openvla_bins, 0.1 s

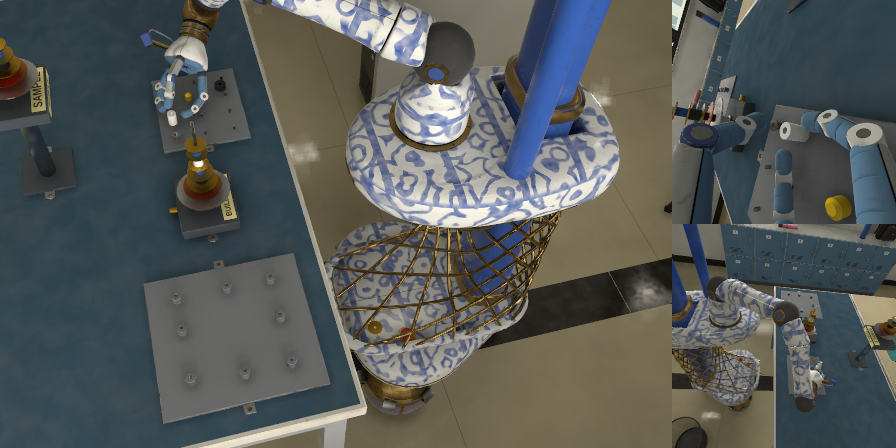R -338 -243 1611, -24 96 -16, 8 18 98, 39, tips 0 -28 147, 24 13 146, -24 14 147. Base. Camera 2028, 3 -58 -82

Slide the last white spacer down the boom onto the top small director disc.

129 123 125 131 130 127 71 128 128 128 128 128 128 128 128 128 128 128 128
